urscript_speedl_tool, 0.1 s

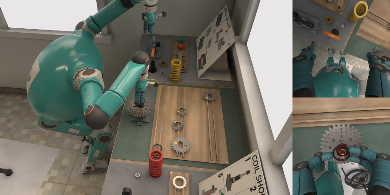R -25 865 864, 0 100 -2, -12 -2 -99, 35, tips 0 -27 130, 12 24 131, -12 25 131. L 19 708 1177, 0 100 0, 22 0 -98, 126, tips 0 75 145, 12 -74 147, -12 -74 147. Base. Camera 958, 0 70 72, 100 0 0

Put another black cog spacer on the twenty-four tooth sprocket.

speedl(in_tool([-0.008, 0.014, 0.005, 0.00, 0.00, 0.00]), a=5) # right
rq_move(214) # right
set_thumb([0.000, 0.000, 0.000]) # right
set_index([0.000, 0.000, 0.000]) # right
set_middle([0.000, 0.000, 0.000]) # right
speedl(in_tool([0.000, 0.000, 0.000, 0.00, 0.00, 0.00]), a=5) # left
rq_move(0) # left
set_thumb([0.000, 0.000, 0.000]) # left
set_index([0.000, 0.000, 0.000]) # left
set_middle([0.000, 0.000, 0.000]) # left
set_base([0.000, 0.000, 0.00])
